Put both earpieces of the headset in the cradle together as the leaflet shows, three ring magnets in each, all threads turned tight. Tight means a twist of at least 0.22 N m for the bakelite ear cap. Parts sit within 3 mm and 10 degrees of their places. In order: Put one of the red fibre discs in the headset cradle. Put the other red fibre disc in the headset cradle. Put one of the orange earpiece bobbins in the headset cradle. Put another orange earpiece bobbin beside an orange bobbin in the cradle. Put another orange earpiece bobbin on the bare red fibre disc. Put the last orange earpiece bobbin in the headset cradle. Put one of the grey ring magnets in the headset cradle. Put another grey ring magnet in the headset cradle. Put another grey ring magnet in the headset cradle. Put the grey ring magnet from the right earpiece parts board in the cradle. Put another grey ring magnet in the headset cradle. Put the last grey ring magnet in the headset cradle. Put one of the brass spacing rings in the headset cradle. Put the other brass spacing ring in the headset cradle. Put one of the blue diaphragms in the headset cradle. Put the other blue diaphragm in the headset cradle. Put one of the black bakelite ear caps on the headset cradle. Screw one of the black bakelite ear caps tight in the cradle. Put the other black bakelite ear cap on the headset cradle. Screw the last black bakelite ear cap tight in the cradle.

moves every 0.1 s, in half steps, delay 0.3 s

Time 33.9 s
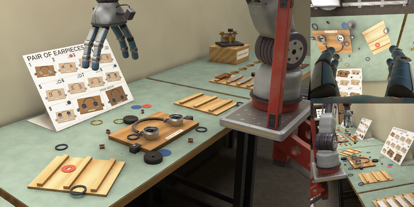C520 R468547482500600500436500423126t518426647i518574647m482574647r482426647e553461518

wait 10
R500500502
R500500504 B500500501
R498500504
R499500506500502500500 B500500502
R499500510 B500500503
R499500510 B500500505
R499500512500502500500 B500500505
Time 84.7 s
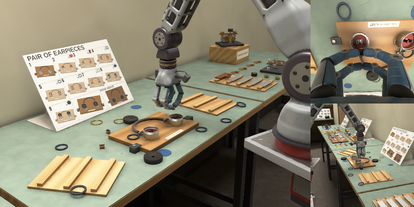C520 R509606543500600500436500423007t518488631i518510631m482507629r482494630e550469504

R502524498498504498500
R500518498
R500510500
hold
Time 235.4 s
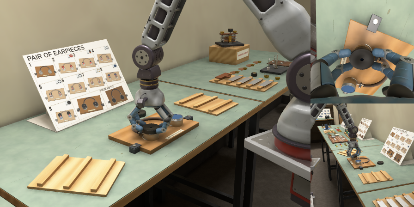C520 R493614513500600500414500550044t518469631i518529631m482530631r482470631e537471490

R498500500502616502500
R498500500502618502500
R498500500500618500500
R498500500500618500500
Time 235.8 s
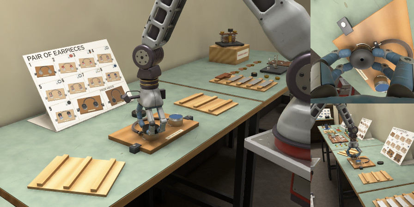C520 R493614513500600499483501599044t518469631i518529631m482530631r482470631e537471490

R500500500502618500500
R500500500502618500500
R500500500500618500500
R500500500500614500500
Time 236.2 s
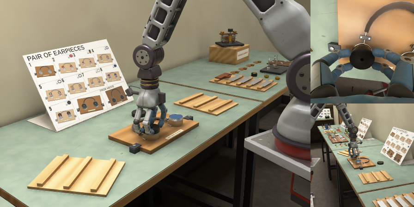C520 R493614513500600500557500582044t518469631i518529631m482530631r482470631e537471490

R500500500500596500500
R500500500500572500500
R500500500500540500500
hold
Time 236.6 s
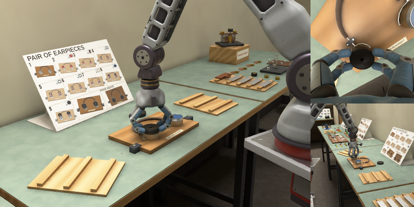C520 R493614513500600500600500501044t518469631i518529631m482530631r482470631e537471490

hold
R500500500500498500500t500506498i500490496m500490496r500511497
R500498500500496500500t500502499i500496499m500496499r500504499
R500490500500490500500t500500501i500501500m500501500r500499500
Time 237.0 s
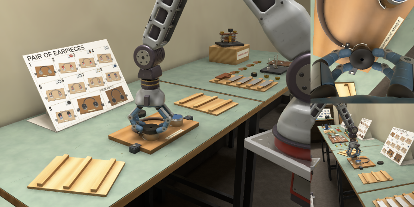C520 R493614513500600500597500476044t518469631i518529631m482530631r482470631e537471490

R500484500500484500500t500499501
R500484500500466500500t500499502r500499500
R500490500500442500500t500497504i500504502m500504502r500496503
R500494500500414500500t500498501i500505503m500504503
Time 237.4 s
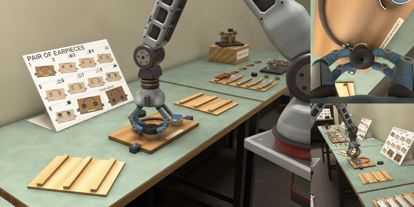C520 R493614513500600500598500479045t518469632i518529631m482530631r482469631e537471490

R500498500500394498500i500504503
R498502500500386498500
R498502500500382500500t500499500
R500500500500382500500t500499500
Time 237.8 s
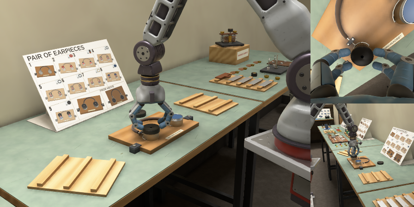C520 R493611513500600500595500531051t518467635i518534633m482534633r482466633e539469489

R500500500500382500500
R500502498500382500500
R500502500500382500500
R500500500500384500500
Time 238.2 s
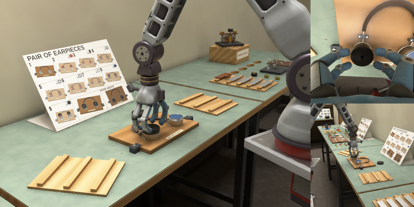C520 R493611513500600500537500593053t518466634i518535634m482534634r482465634e538469489

R500500500500384500500
R500500500500382500500
R500500500500382498500
R500500500500382498500
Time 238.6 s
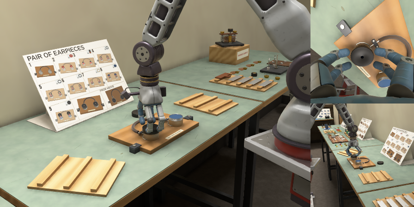C520 R493611513500600500462500592053t518466634i518535634m482534634r482465634e538469489

R500500500500382500500
R500500500500384500500
R500500500500384500500
R500500500500382498500
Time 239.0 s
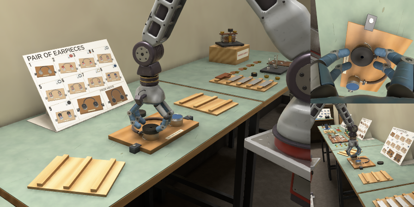C520 R493611513500600500402500518053t518466634i518535634m482534634r482465634e538469489

R500500500500382498500
R500504500500382500500
R500508500500386500500
R500512500500404500500
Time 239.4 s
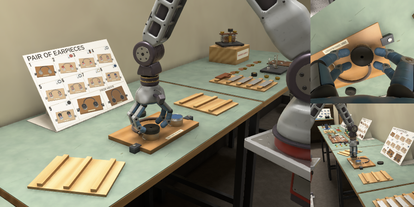C520 R493611513500600500423500436053t518466634i518535634m482534634r482465634e538469489

R500514500500428500500t500502498i500498498m500498498r500502498
R500512500500456500500t500503499i500496499m500496499r500504499
R500508500500476500500t500501498i500499498m500499498r500501498
R500502500500488500500t500503498i500497498m500497498r500503498
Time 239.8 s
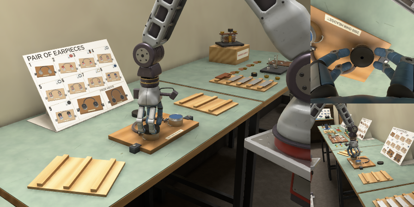C520 R493613513500600500483500401053t518466634i518535634m482534634r482465634e537470490

R500500500500494500500i500496498m500497498r500504498
Rt500503499m500496499
R500500500500504500500t500500501i500498499m500498499r500502499
R500500500500526500500t500503500i500493498m500494498r500507498
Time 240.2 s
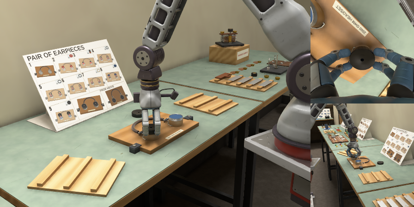C520 R493615513500600500507500400049t518468632i518532632m482532632r482468632e536471490

R500500500500552500500t500507499i500488496m500489496r500512496
R500500500500580500500t500508498i500487496m500488496r500512496
R500500500500600500500i500488496
R500500500500608500500
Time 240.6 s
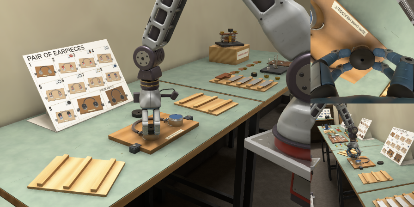C520 R493615513500600500494500400046t518469632i518530631m482530631r482470631e536471490

R500500500500610500500
R500500500500612500500
R500500498500612502500
R500500498500612502500
